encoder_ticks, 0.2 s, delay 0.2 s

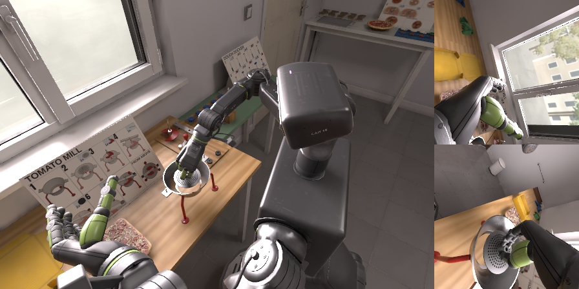R joints 93 48 -92 125 -98 48 161, 403 -50 154, 37 1 -93, -6 100 -1, 9, tips 15 33 124, 23 55 125, 7 59 125, -11 43 56, -22 41 51. L joints 47 61 27 137 78 -92 139, 366 294 507, 65 -76 10, -73 -58 37, 96, tips 15 12 123, 21 -106 124, 4 -106 125, -13 -107 122, -28 -104 102. Torso joints 419. Base. Camera 63 401 841, 31 -64 -70, -92 -40 -3
3106,2589,998,3475,935,2594,3875,9,15,33,124,23,55,125,7,59,125,-11,43,56,-22,41,51,2582,2739,2352,3601,2941,999,3634,96,15,12,123,21,-106,124,4,-106,125,-13,-107,122,-28,-104,102,419,0,0,2048

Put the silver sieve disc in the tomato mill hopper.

3078,2580,964,3476,873,2563,3897,0,17,51,119,21,46,122,6,52,121,-11,43,56,-21,41,52,2587,2743,2348,3599,2943,1000,3635,96,15,12,123,21,-106,124,4,-106,125,-13,-107,122,-28,-104,102,417,0,0,2048
